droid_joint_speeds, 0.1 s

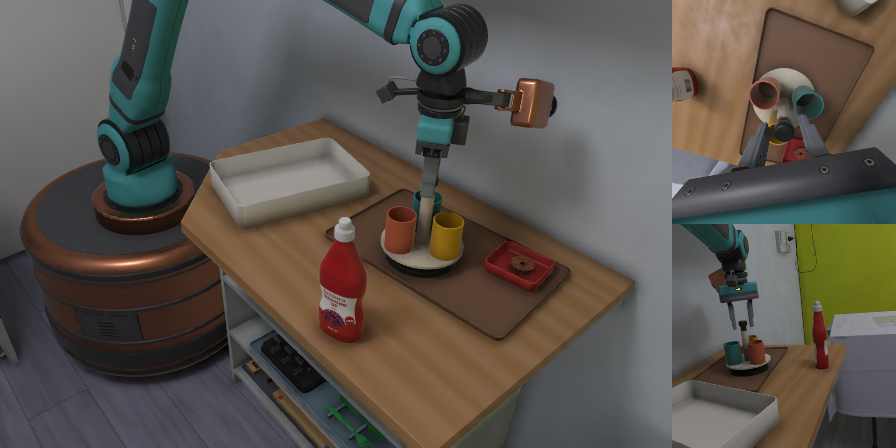R joints -12 24 82 0 74 -23, 868 167 831, 0 0 -100, -57 82 0, 41. Camera 1363 -460 1287, -62 54 -57, 65 76 2

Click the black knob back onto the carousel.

[0.00, -0.03, -0.12, 0.00, 0.15, 0.00, 0.44]
